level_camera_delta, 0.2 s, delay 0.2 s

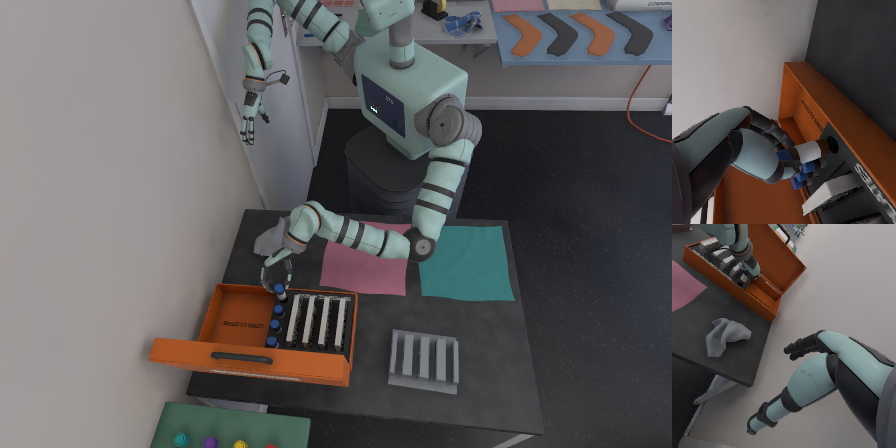R -288 736 894, 0 100 0, -42 0 -91, 81, tips 13 -10 103, 18 89 104, 3 90 105. L -220 893 459, 3 74 -68, 100 2 7, 16, tips 12 -24 104, 18 -52 105, 3 -53 105. Base. Camera 1010, -6 80 59, 100 8 0

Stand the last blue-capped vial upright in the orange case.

R500500500500500500500t500500500i500500500 L500503502498500499485t500492498i500505499m501503499 B500500500
